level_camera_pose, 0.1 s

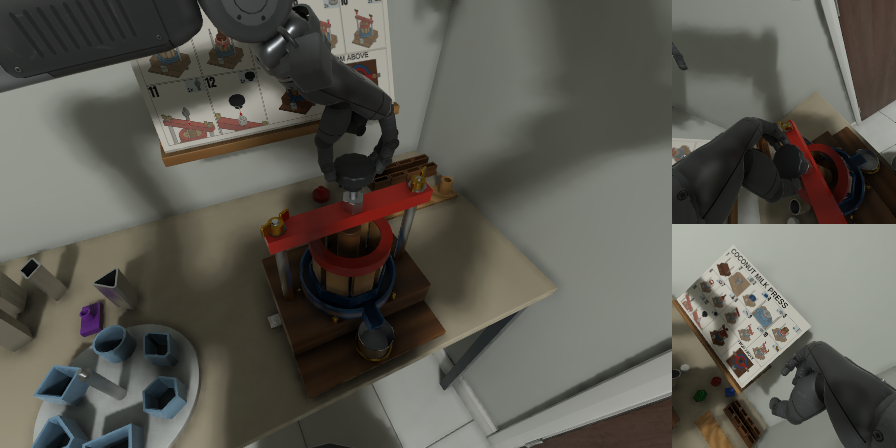R 199 73 533, -19 97 17, -71 -26 65, 22, tips 14 21 124, 15 73 126, 6 43 74, -10 40 66, -21 39 59. L 27 253 328, 0 100 0, -91 0 -41, 47, tips 15 -15 125, 24 -77 125, 6 -77 125, -10 -43 56, -22 -42 51. Base. Head -13 43. Camera 576, 1 74 67, 100 -2 0
R550518383481597517429474565022t500500500i500500500m500500500r500500500l500500500 L507563332500600500409500459047t500500500i500500500m500500500r500500500l500500500 B500500500 E500500

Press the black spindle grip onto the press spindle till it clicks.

R550518383481597517428474565022 L507564332500600500409500459033t502470493i498515497m500516496r499500501l501501501
